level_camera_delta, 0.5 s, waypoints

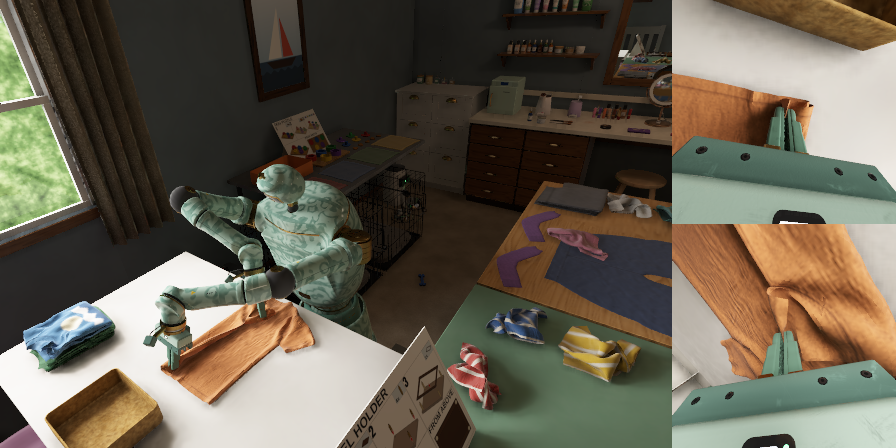R -298 892 1008, 13 89 -43, -40 44 80, 3. L -526 892 810, -19 97 -16, -81 -7 58, 3. Base. Camera 920, -3 49 87, 100 6 0

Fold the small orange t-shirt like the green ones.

R498499498500501500523 L491499505499500500526 B500500500
